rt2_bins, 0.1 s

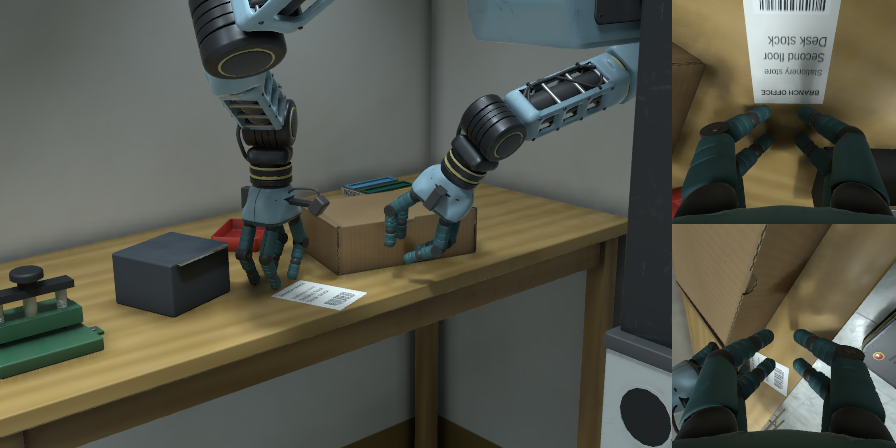R 405 -36 857, 54 22 -81, -72 -37 -58, 20, tips 19 -18 131, 19 18 131, -19 18 131, -19 -18 131. L 515 124 818, 2 1 -100, -39 92 0, 26, tips 18 21 131, 19 -21 131, -19 -21 131, -19 21 131. Base. Camera -599 816 1274, 78 -56 -28, -59 -81 -2

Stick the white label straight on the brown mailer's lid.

0 133 138 123 125 133 132 210 128 128 128 128 128 128 128 128 128 128 128 128 129 128 127 128 128 128 196 128 128 128 128 128 128 128 128 128 128 128 128 128 128 128
